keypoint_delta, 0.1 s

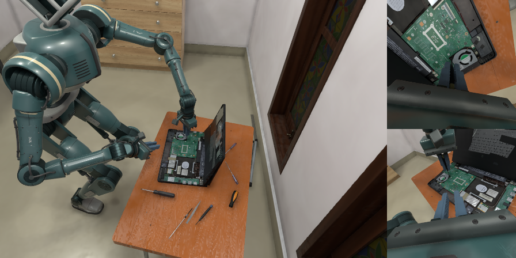R -128 936 810, 64 48 60, 69 0 -73, 14. L 13 1002 962, 1 100 0, -58 0 82, 9. Base. Camera 1069, 4 71 70, 100 -5 0

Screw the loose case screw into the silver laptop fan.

R500500500 L500501499512500498489500506 B500500500
